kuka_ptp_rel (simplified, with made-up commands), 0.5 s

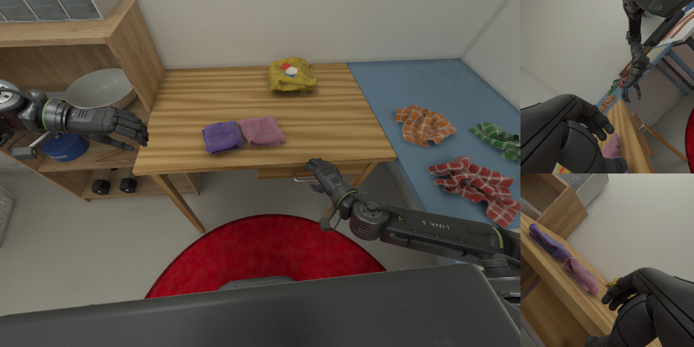R joints 9 70 -57 135 -38 -44 93, 415 -183 830, 55 18 -82, 78 25 58, 42, tips 13 12 104, 17 67 106, 4 66 105, -11 67 102, -23 69 92. L joints 71 75 -74 99 -34 66 95, 451 245 982, 8 -43 -90, 5 90 -43, 31, tips 13 -18 104, 18 -61 105, 3 -61 105, -11 -61 102, -23 -63 91. Torso joints 673. Base. Head -6 57. Camera 122 -7 1333, 54 -5 -84, -10 -100 0

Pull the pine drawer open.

R: PTP_REL {A1 -7.61, A2 -4.68, A3 0.23, A4 -7.50, A5 -14.81, A6 -9.13, A7 10.58}
L: GRIP(30.4)
